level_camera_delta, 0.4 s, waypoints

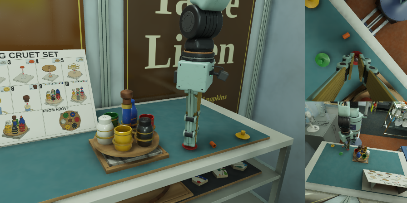R 128 334 664, 0 100 0, -38 0 -93, 13. Camera 381, 1 32 95, 100 -3 0

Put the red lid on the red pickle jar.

R472408501500500500497
